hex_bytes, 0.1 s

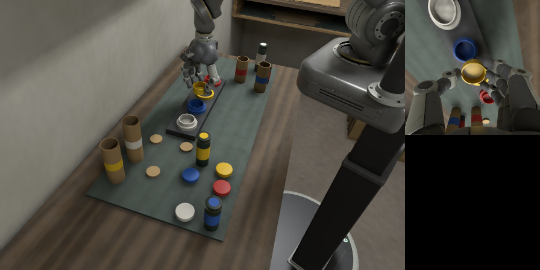R 25 603 954, -1 100 0, -68 -1 74, 51, tips 0 -36 175, 30 30 177, 0 39 178, -30 30 177. Base. Camera 720, 3 67 74, 100 -5 0

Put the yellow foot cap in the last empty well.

75E852851800800800C2F800800800800800800800800800800800800800800800
